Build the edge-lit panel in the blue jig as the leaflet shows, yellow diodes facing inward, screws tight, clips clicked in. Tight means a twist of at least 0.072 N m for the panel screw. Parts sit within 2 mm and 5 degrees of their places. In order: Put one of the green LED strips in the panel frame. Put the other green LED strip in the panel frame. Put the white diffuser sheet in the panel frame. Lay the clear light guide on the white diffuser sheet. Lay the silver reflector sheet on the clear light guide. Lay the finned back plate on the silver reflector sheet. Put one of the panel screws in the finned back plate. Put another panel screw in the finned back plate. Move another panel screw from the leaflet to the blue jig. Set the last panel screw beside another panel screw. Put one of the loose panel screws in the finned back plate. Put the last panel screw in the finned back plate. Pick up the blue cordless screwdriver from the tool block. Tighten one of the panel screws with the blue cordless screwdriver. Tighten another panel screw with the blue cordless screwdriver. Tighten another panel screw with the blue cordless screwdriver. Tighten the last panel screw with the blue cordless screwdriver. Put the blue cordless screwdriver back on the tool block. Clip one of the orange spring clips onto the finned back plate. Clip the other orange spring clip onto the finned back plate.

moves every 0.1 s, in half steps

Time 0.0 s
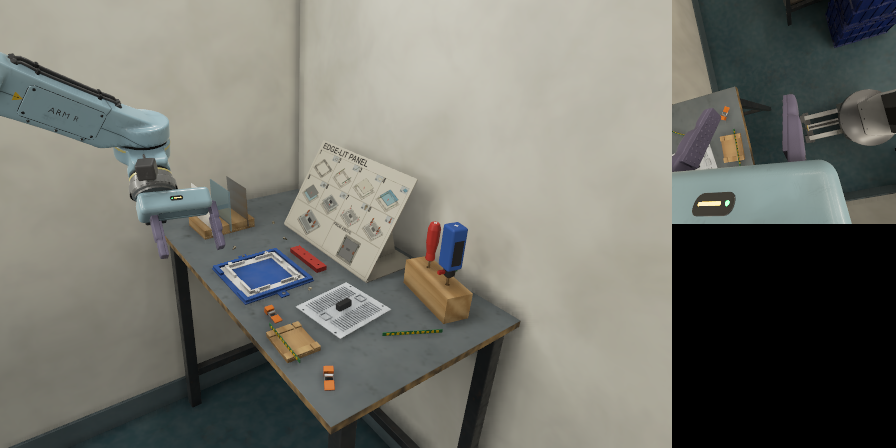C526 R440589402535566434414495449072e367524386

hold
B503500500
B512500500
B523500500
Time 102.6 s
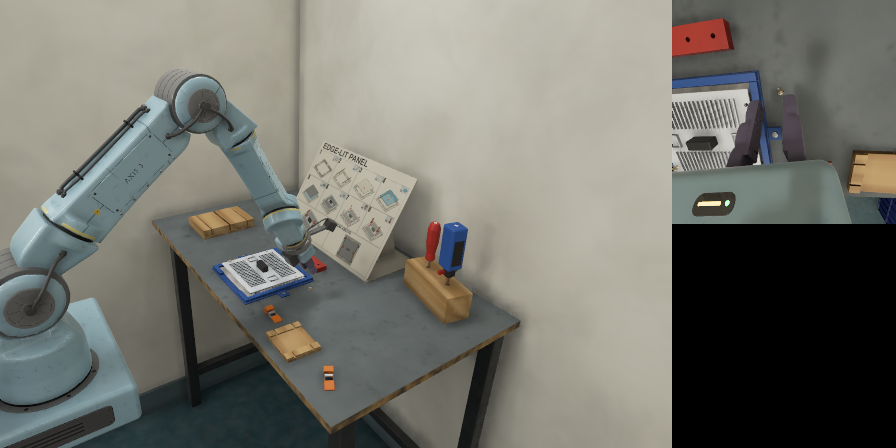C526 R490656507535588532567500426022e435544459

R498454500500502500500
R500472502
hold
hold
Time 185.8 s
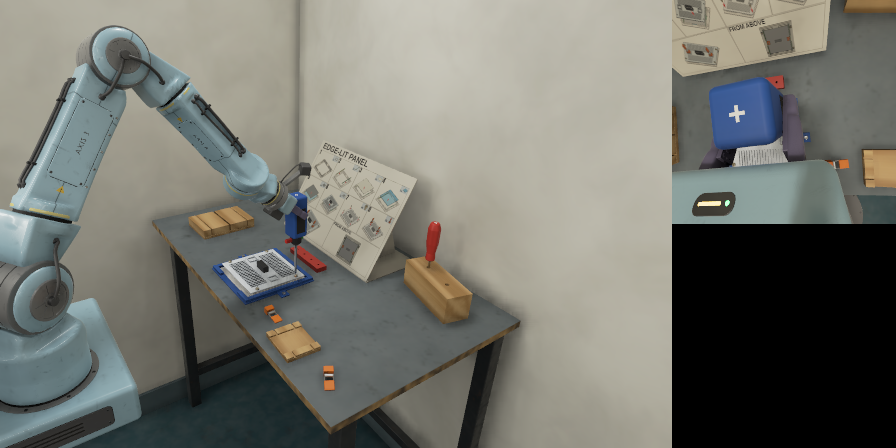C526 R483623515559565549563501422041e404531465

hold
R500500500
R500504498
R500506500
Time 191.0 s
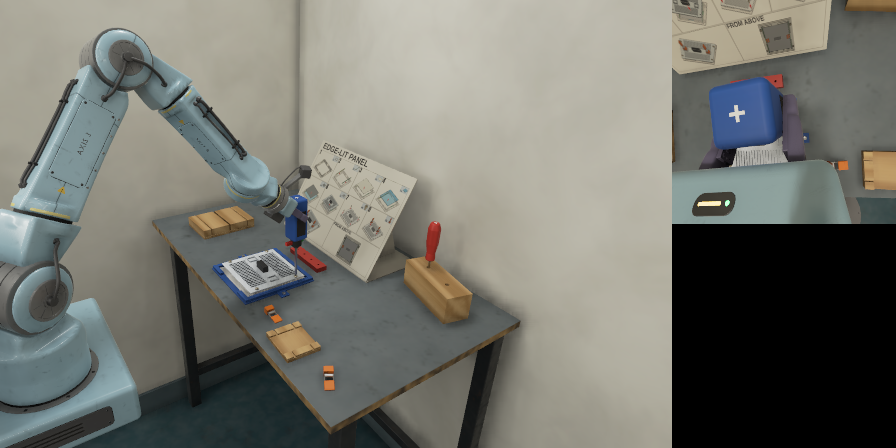C526 R483625515558565549564500423041e405532466

R500506502502500502500
R501502504
R501500504502498500500
R499494504502494500500
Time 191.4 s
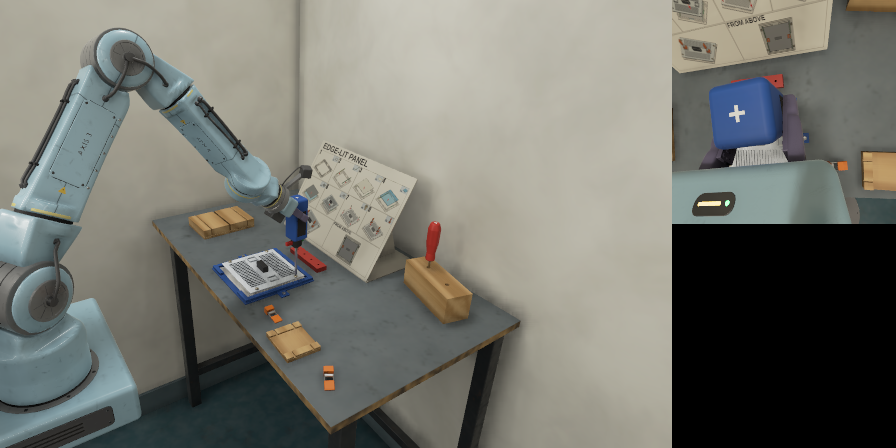C526 R483625516557565549565500424041e405532465

R500484502
R500472500504498501500
R498472500509498503500
R500482502513498506500
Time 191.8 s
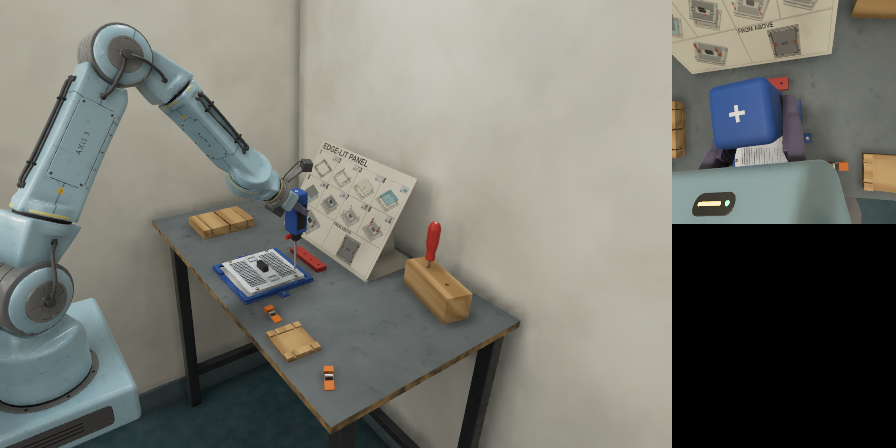C526 R483620516555564554567505426041e407529461

R508482501522496510500
R516474499529492513500
R534468494531492515500
R549464492529492515500e560502449
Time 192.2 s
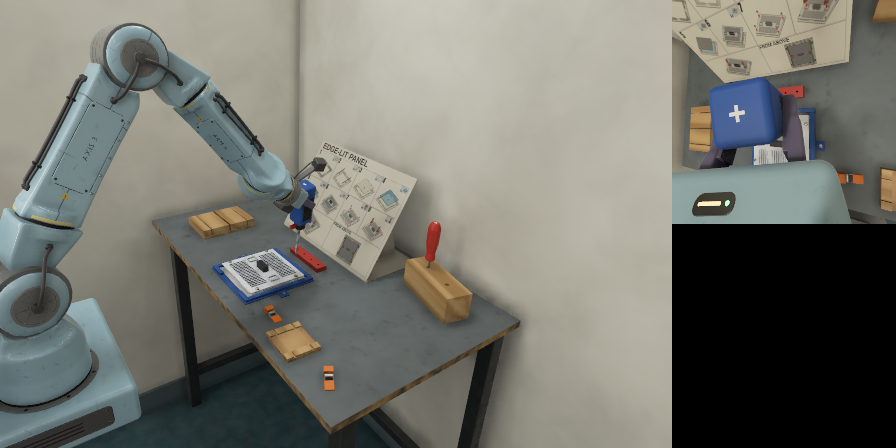C526 R489614516546557568569526432041e417527451

R569466486525494514500e561510455
R582468482518496511500
R592470478513498506500
R593472476509500503500
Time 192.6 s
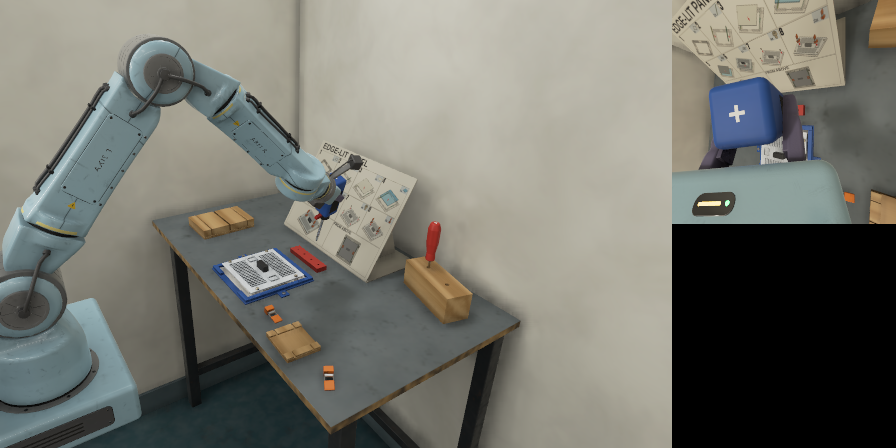C526 R507608512541551576568538438041e430531442

R595476474502502502500
R597478473498504500500
R597482473496506499500
R597482471494508499500
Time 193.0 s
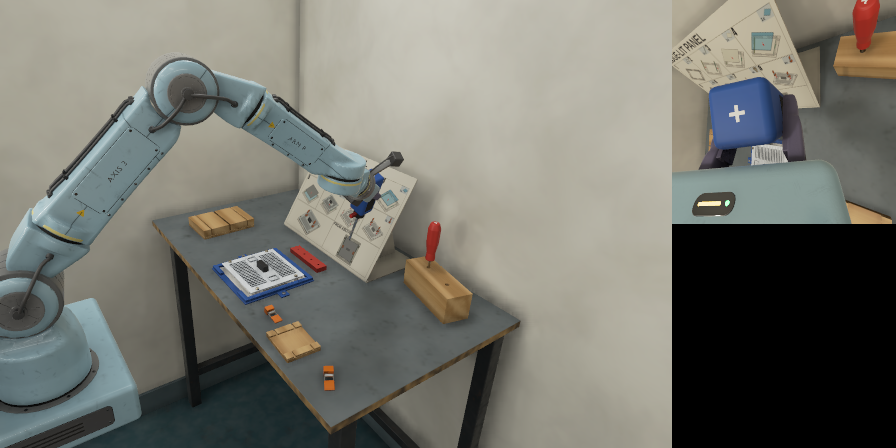C526 R525604507543552574567537435041e439537440

R599484471491510497500
R597486471489510496500
R596490470487512494500
R596492468485514492500
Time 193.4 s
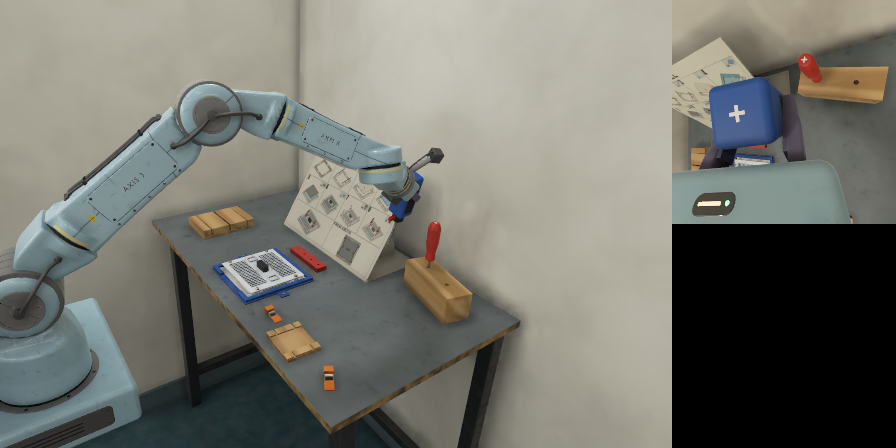C526 R549601500551557564562528426041e448546444

R596496468482516491500
R596500466480518491500
R586508467480522491500
R570514472478524492500
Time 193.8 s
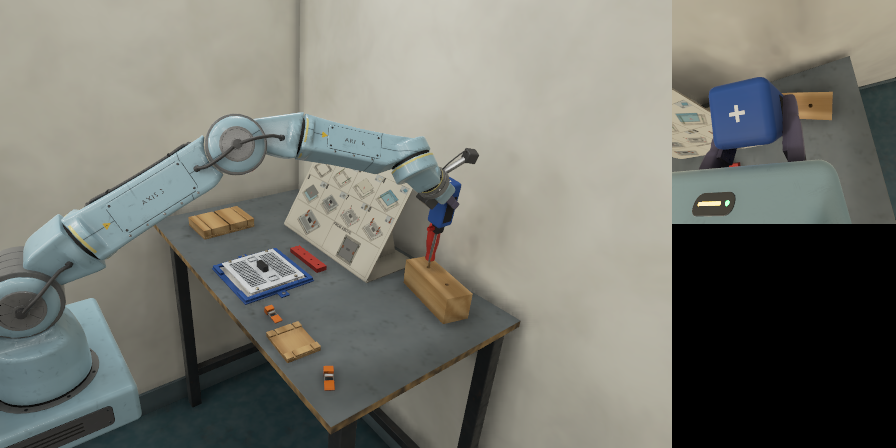C526 R567602493561562549553514416041e457562450

R551520479481528493500
R534528486483528495500
R515532493489518496500
R502530500
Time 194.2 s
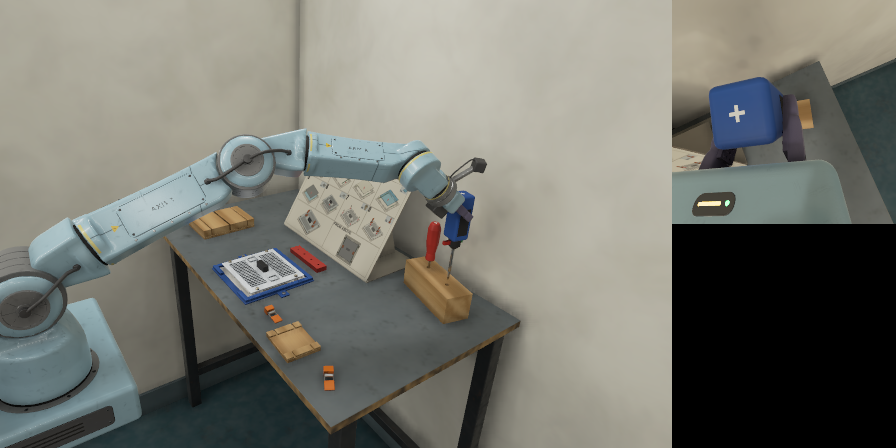C526 R575608490571564529538501407041e460573456

R498516498
hold
hold
hold
R500504500
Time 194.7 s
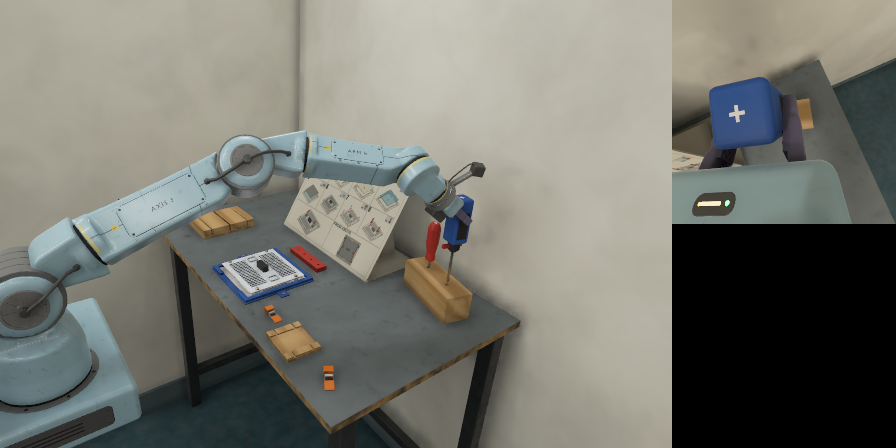C526 R575610490571564529537501407041e460573457

R500510500
R500514500
R500512500
R500508500
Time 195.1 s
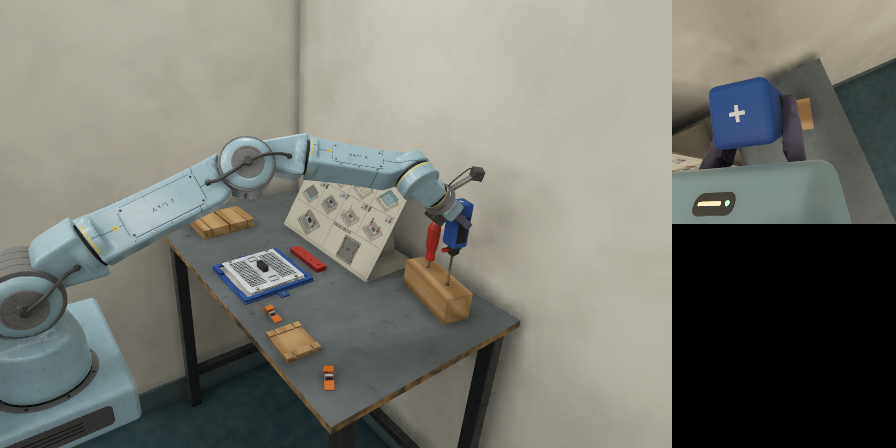C526 R575613490571564529538501407041e460574457

R500502500
hold
hold
hold
R498520500
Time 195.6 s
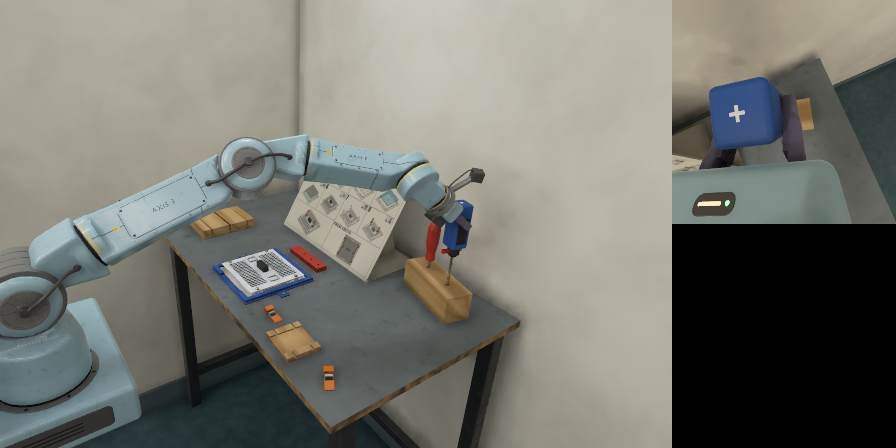C526 R575613490571564529538501407041e460575457

R498544500
R500554500
R500548500
R498538500
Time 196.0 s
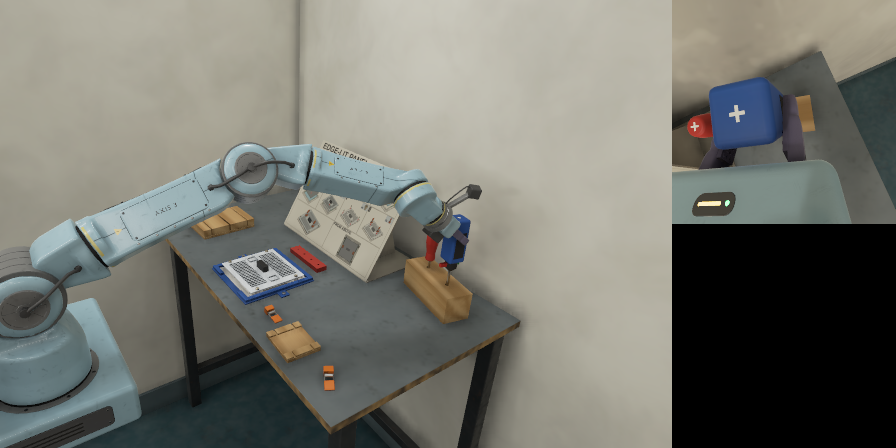C526 R575623490571564529538501407041e461578458

R498528500
R500512498
hold
R500500500
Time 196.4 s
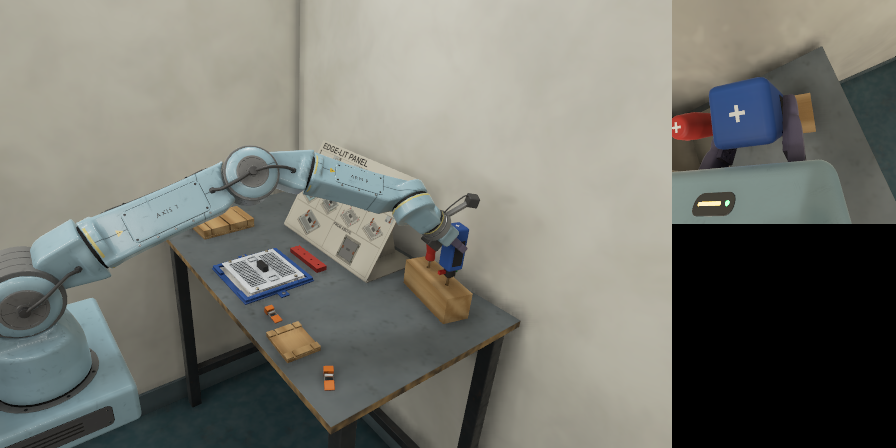C526 R575627490571564529537501407041e461579459

hold
R500500500500500500520
R500500500
hold
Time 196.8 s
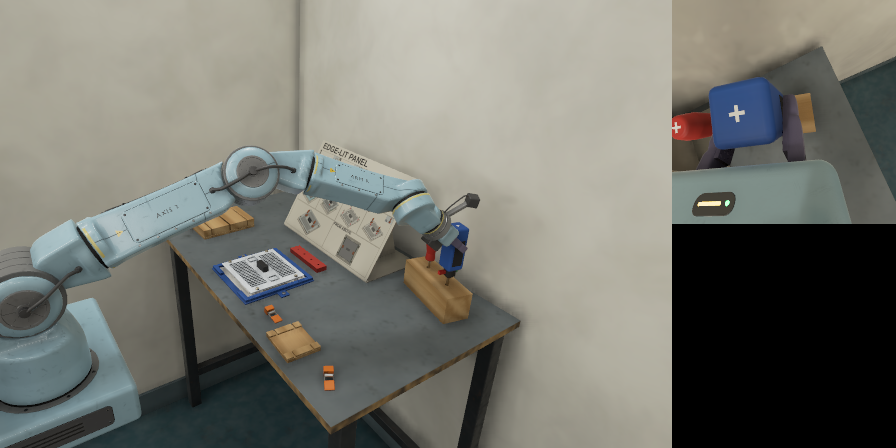C526 R575627490571564529537501407048e461579459

hold
hold
hold
R498498498
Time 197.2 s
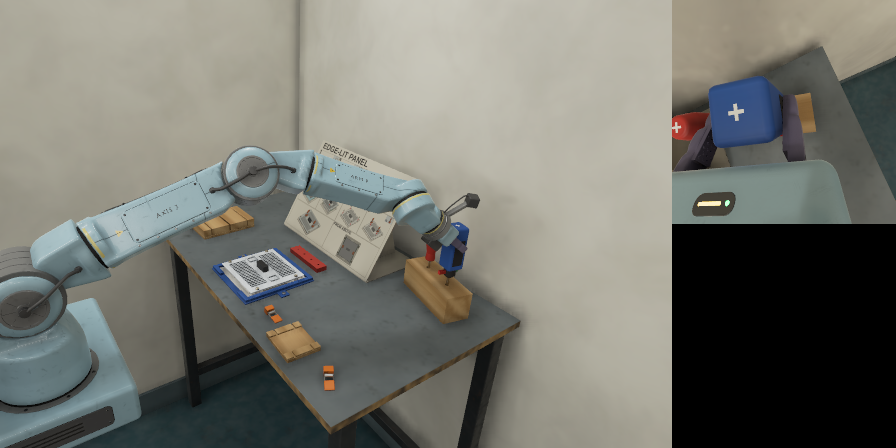C526 R575627490571564529537501407061e461579459

R490490490
R479478481
R465464475
R458458477
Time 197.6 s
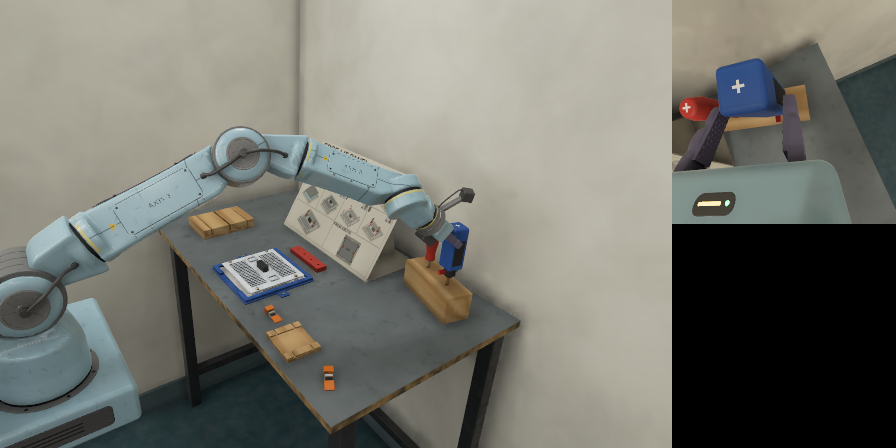C526 R571623487571564529538501407061e457569458

R471472485
hold
R500504500
hold
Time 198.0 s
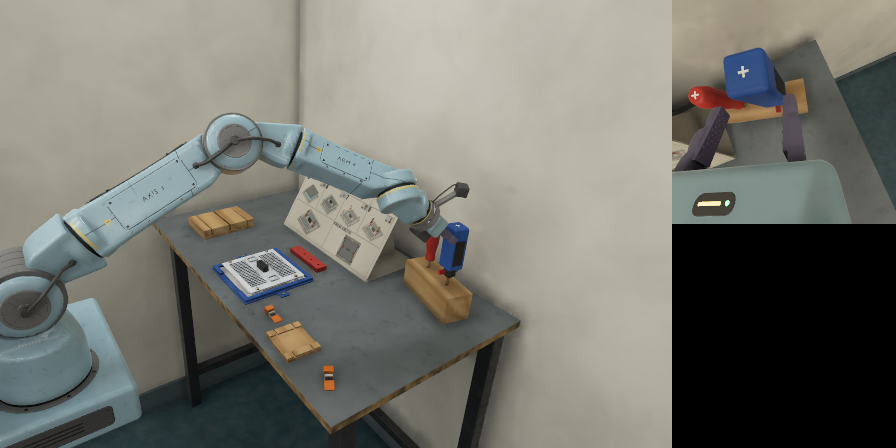C526 R567619485571564529538501407061e454563457

hold
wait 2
R502500498
hold
R502500498
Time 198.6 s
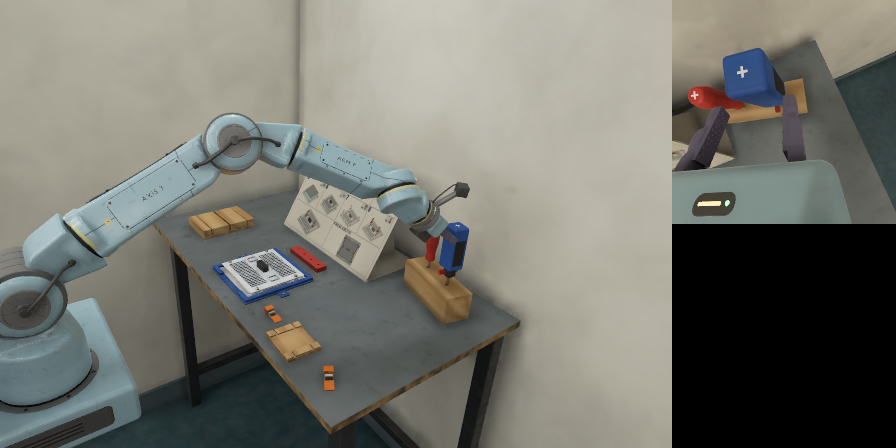C526 R567619484571564529537501407061e454563457

hold
hold
hold
R483496495503506508470
R465494488507514517500
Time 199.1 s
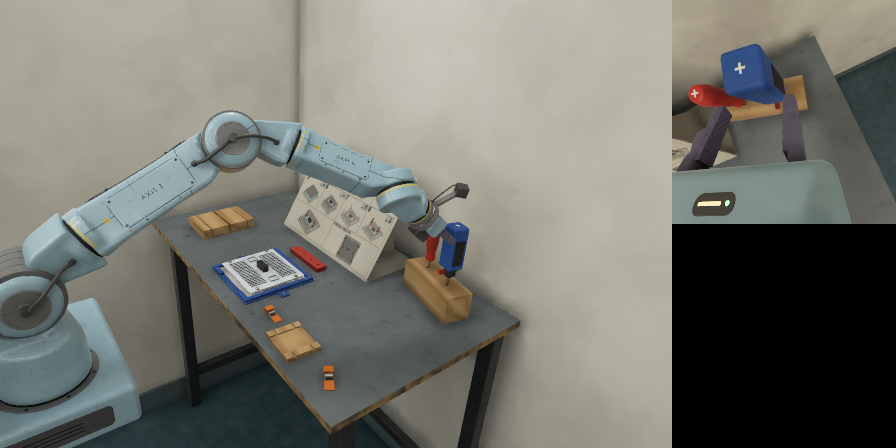C526 R565619483569566528534504406054e453562457

R449498486510518523500
R443512487511520527500
R439522486509522527500
R435526489509522527500
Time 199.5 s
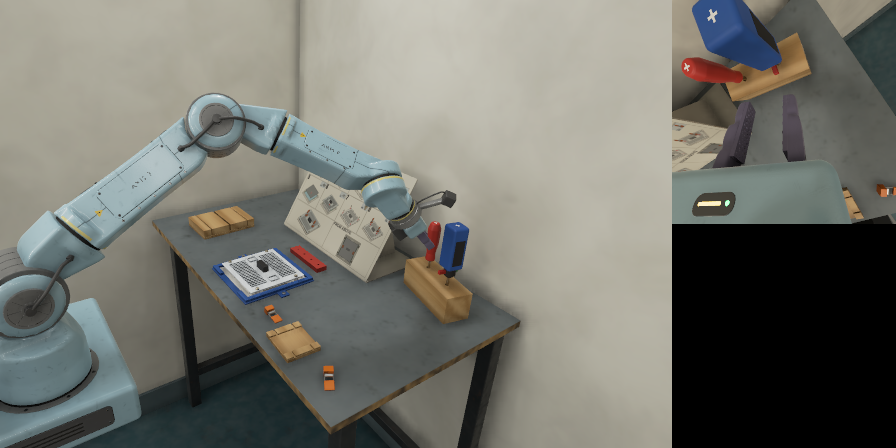C526 R554621481561576524520515403031e447556460

R432530491509522527500
R431534489507522529500
R429538490507520529500
R431538489507520527500
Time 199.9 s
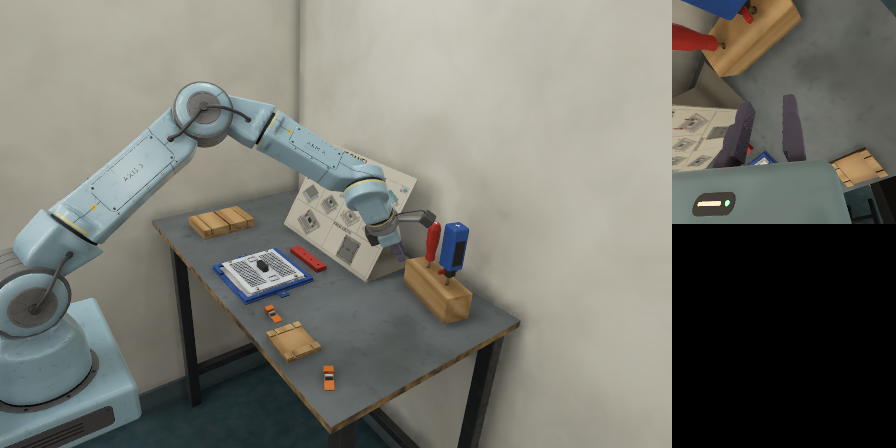C526 R539628479547586521501523403031e441552463

R428538492507522527500
R428538494507522527500
R430538492507522527500
R429536490505522528500
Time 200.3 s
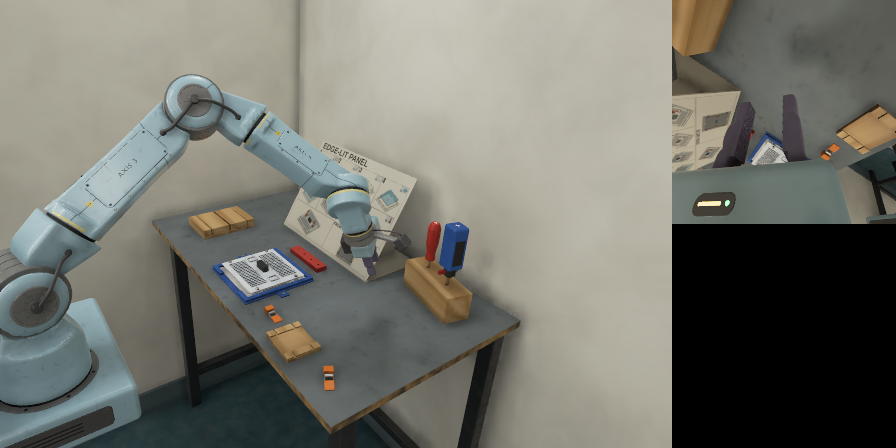C526 R522638476531593519477526406031e436550465

R427538490505522530500
R428536492507520529500e495490493
R428536492507520527500
R428534492507522527500
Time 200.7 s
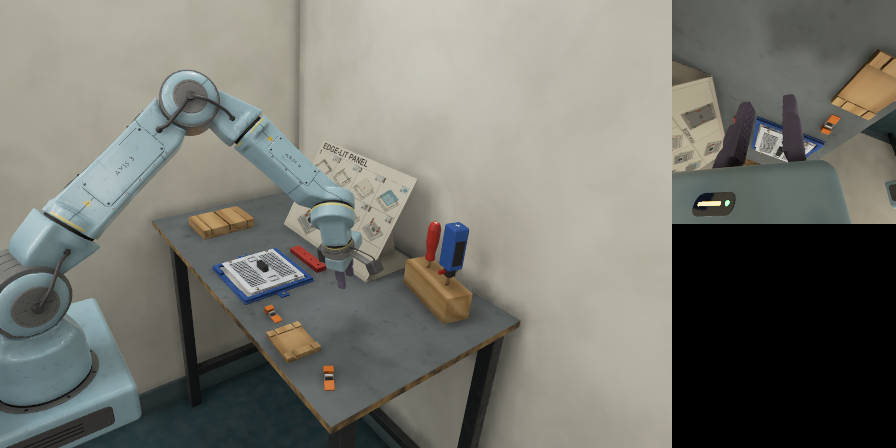C526 R506646474513597520457524413031e434548465

R430532494507522527500
R432532491507522527500
R432532491507520527500
R430530494505520530500
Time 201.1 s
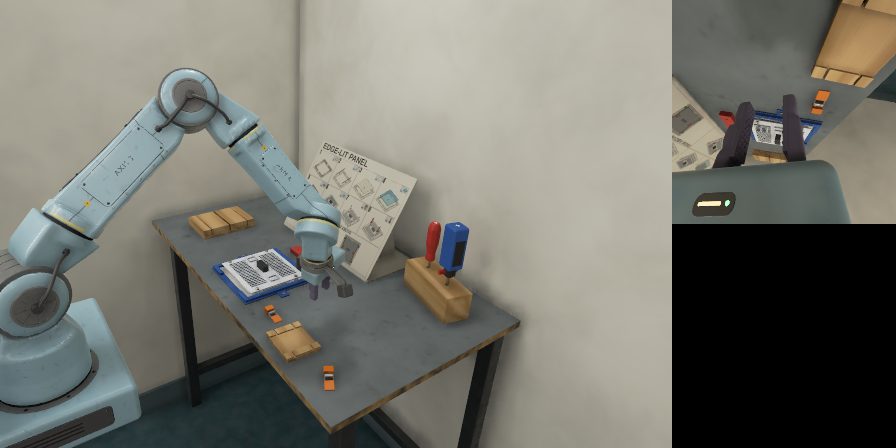C526 R491653473497597524440517422031e434547464

R432528493505522530500
R432526493507522527500
R434524493507520527500
R438522492507520527500
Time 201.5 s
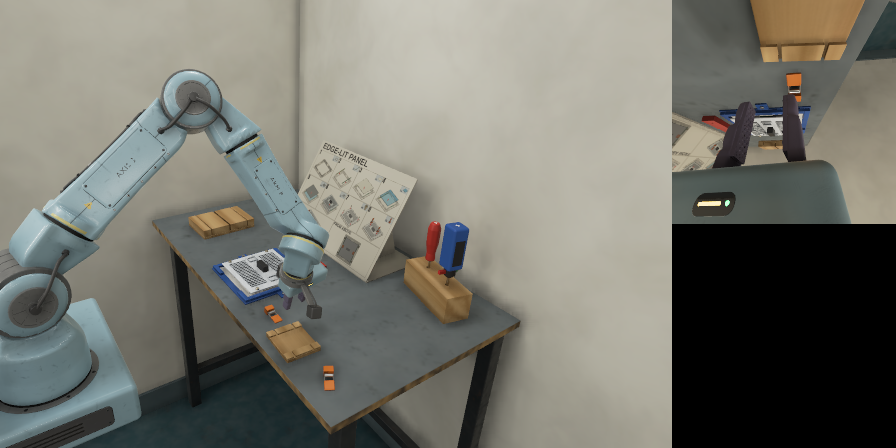C526 R478658471483594529427508432031e436547462

R450516494504516522500
R467510497503512516500
R484504501
R496502499
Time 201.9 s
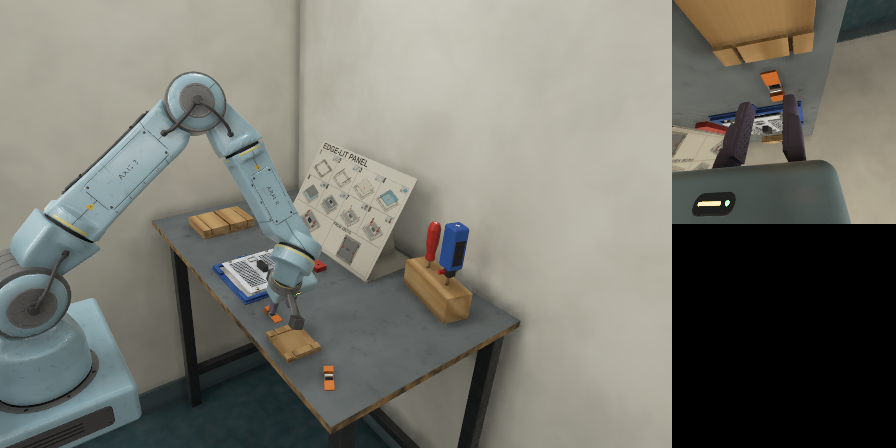C526 R470661471475591533421500439031e438547461

hold
hold
R492518513
R486536525500502500500
R488542524
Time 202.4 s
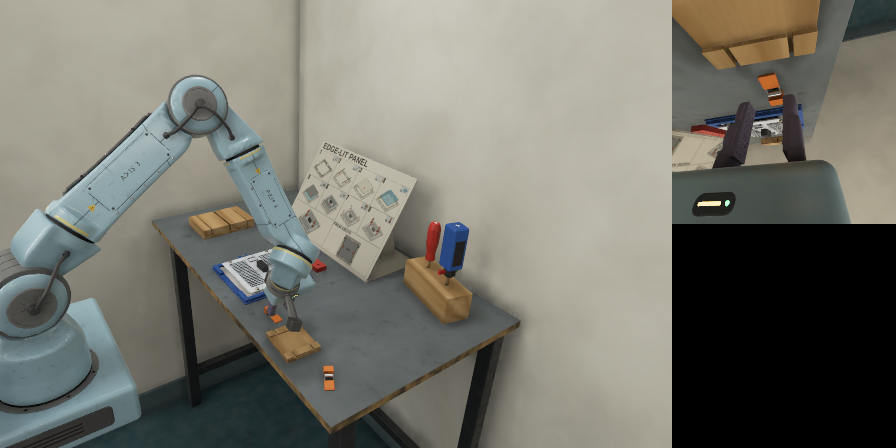C526 R468664473475591533420500440031e438550463

R494536515
R500526510
R503518506
R504510501
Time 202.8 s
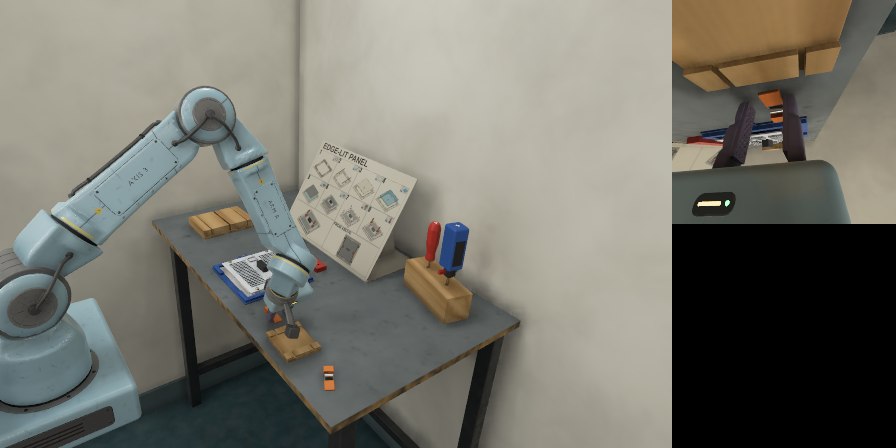C526 R468670476475591533420500440031e441554465

hold
hold
hold
R500500500500500500468
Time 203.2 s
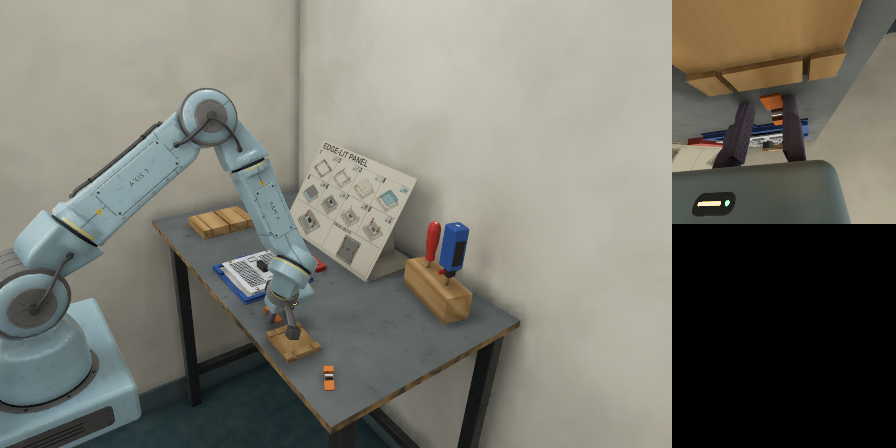C526 R468671476475591533420500440031e441555465

hold
hold
hold
hold
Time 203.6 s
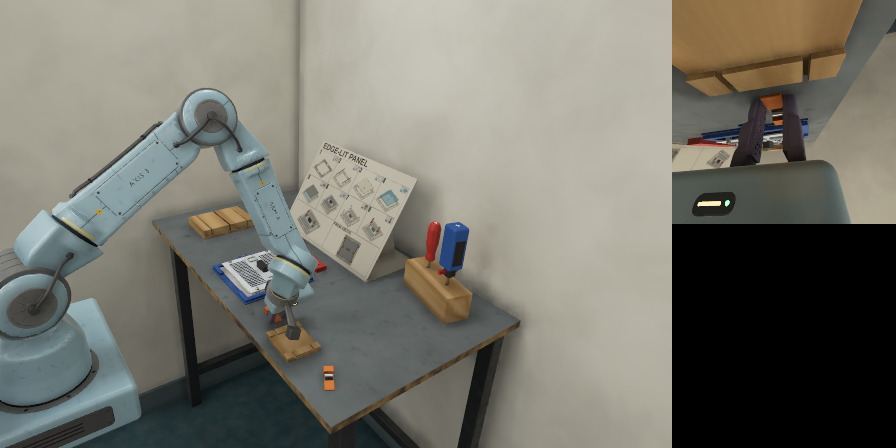C526 R468671476475591533420500440019e441555465

hold
R500490500
R500472500
R500464502498500498500
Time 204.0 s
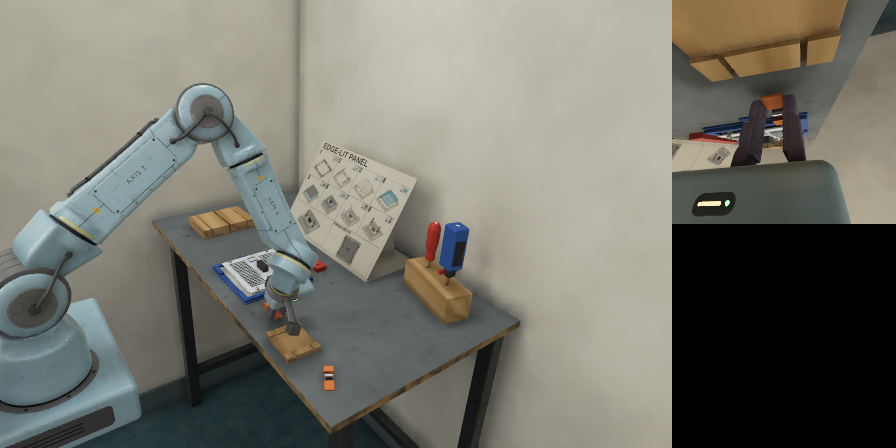C526 R468667476475591533420500440018e440552464

R499470504489500496500
R497478517480500491500
R493480532473502486500
R491480544470502481500
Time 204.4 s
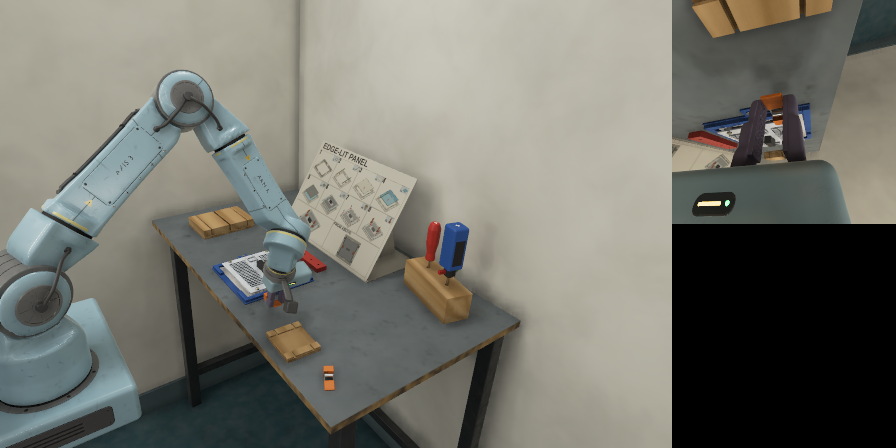C526 R467662481483597519419497441018e429548470

R490482550468502479500
R491484554468502479500
R491488554468500479500
R490490550468500481500
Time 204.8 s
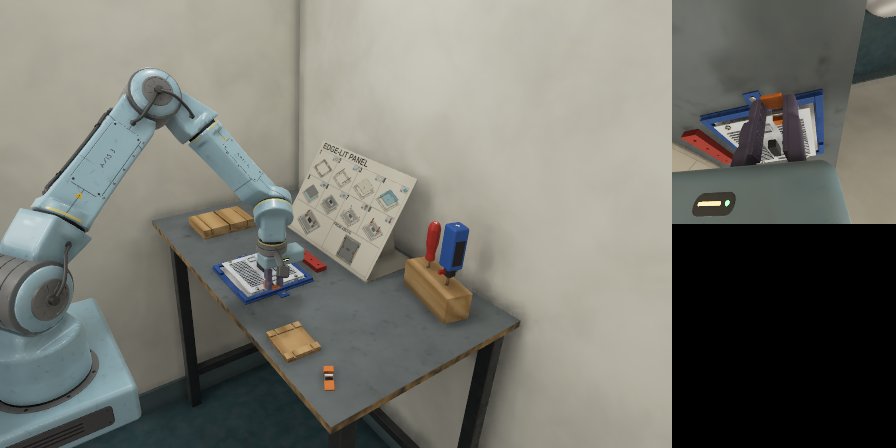C526 R465659492498600496418496443018e410551484

R492490546468500481500
R493490542468500479500
R493490542470500479500
R495492539470500479500
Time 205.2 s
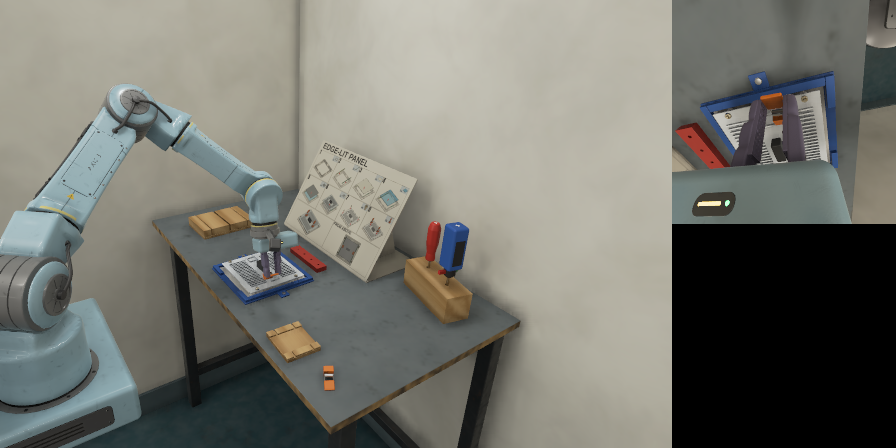C526 R463656501513596474417496444018e393561496

R495492533470500479500
R495492529470498479500
R496492525470498479500
R498492523470498479500
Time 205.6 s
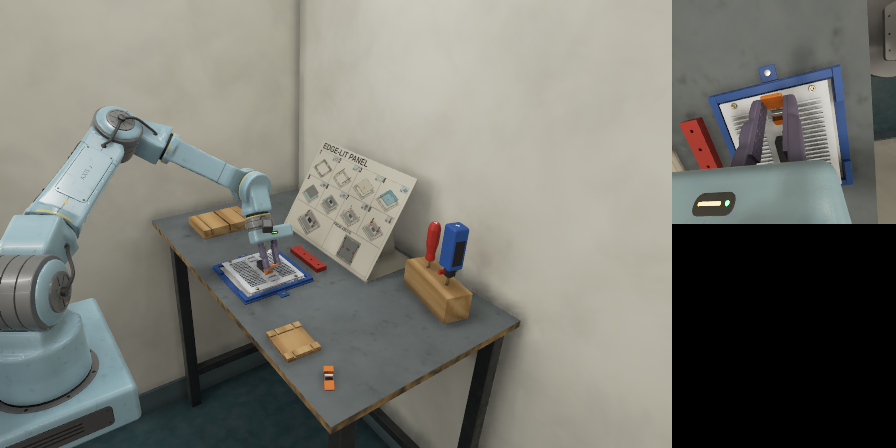C526 R462654507528584454417497444018e381575504

R497494521470498479500
R497494519470498477500
R498494514470498477500
R500494512470498477500
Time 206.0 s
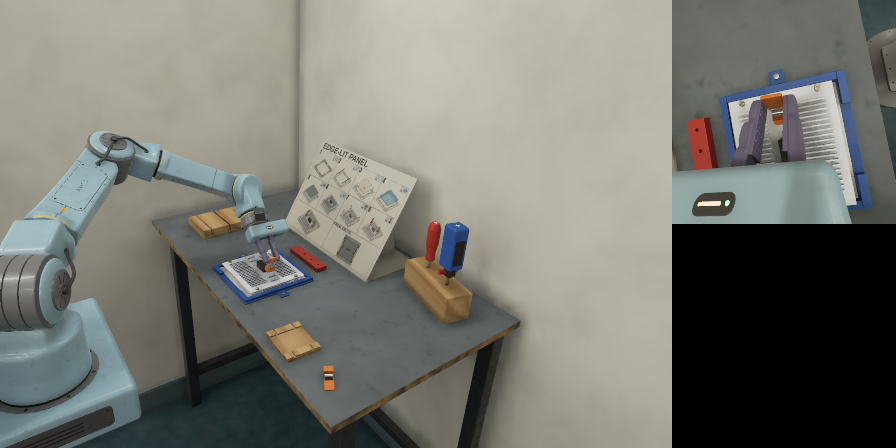C526 R462653511542566437418498443018e373589509

R501496508472496478500
R501496506472496478500
R501496506472496476500e477576506
R501498504472496476500
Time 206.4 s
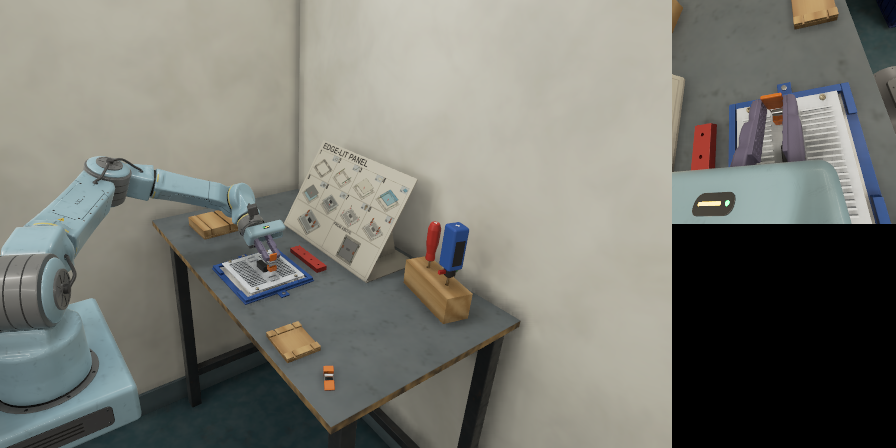C526 R462652513553543427419501441018e368604511

R500500502472496476500
R502506500479498481500e488584498
R502520500488498492500
R500522500
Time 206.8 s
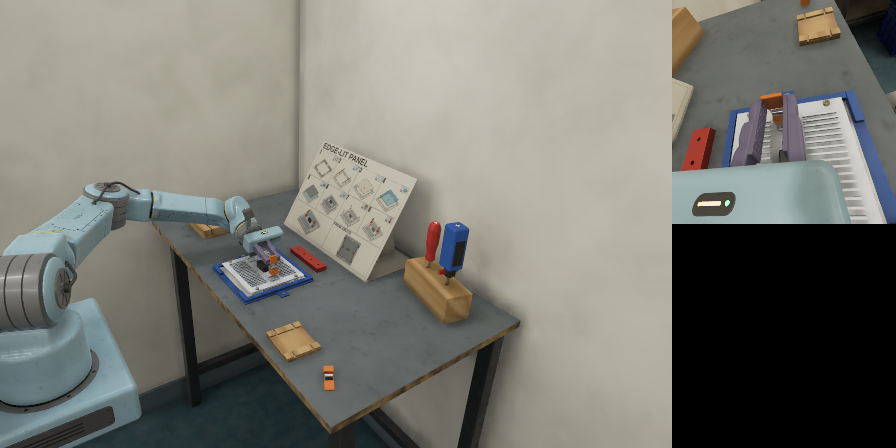C526 R462655513558528424420501440018e366620510

R500512498500500500500
hold
hold
hold
R498502498
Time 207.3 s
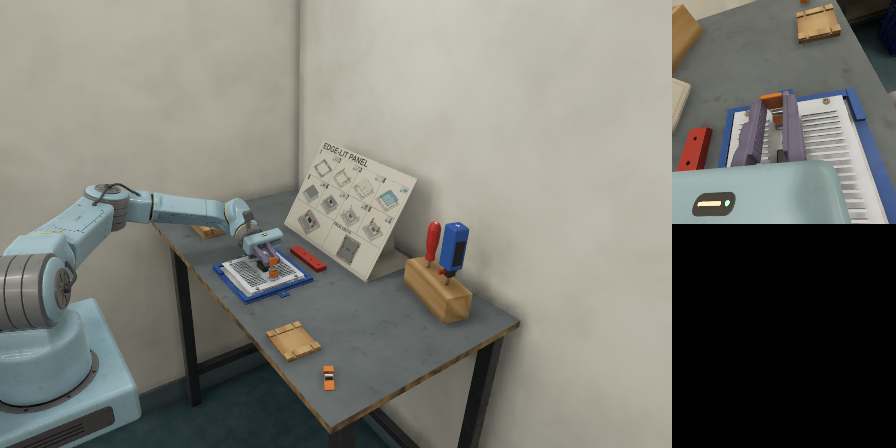C526 R462655513558528423420501440018e366621510

R495506497500500502500
R496510499
R498510500
hold
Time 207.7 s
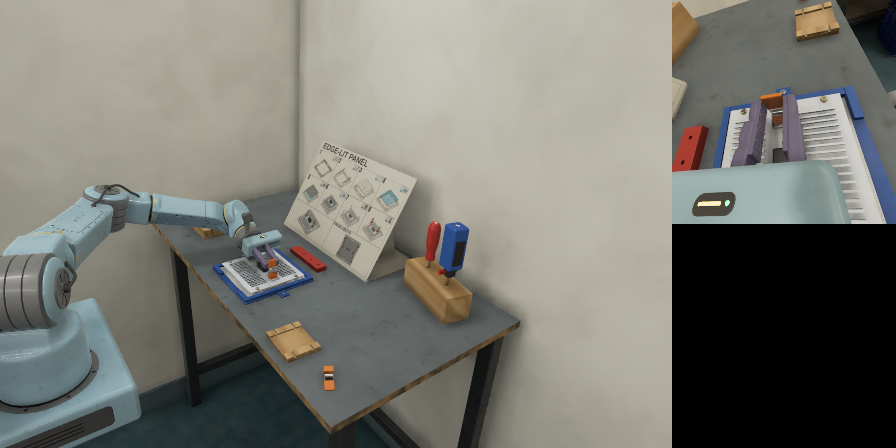C526 R462657512558528423420501440018e365622510

R500506500
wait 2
R500512500
R500518500
R500522500
R500528500
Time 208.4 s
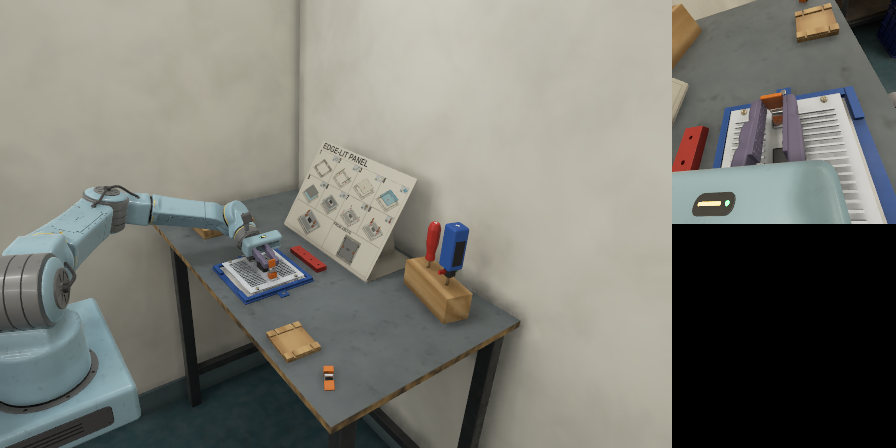C526 R461657512558527423420501440018e365622510

hold
hold
R500520500
R500512500
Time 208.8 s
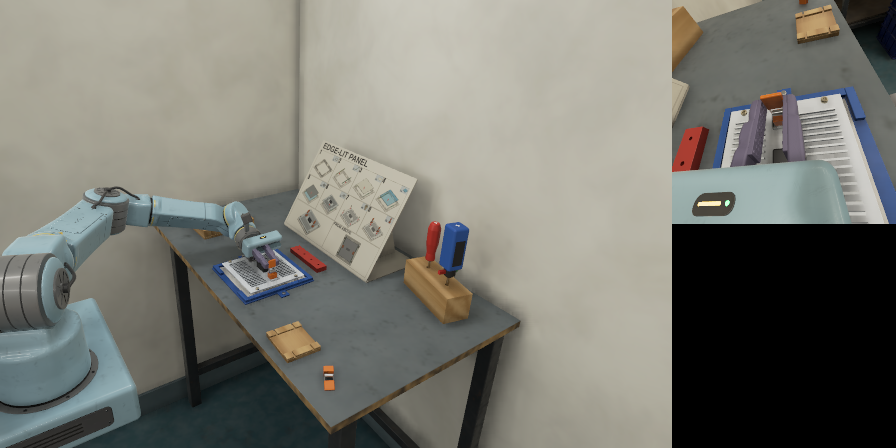C526 R462657512558526423420502440018e365623510

R500504500
R500496500
hold
R498496500
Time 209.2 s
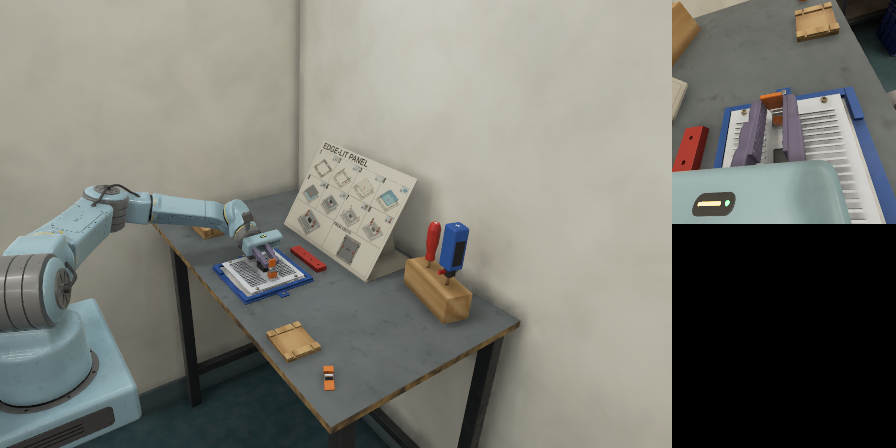C526 R462656512558528424420501440018e365621510

hold
hold
R502496500
hold
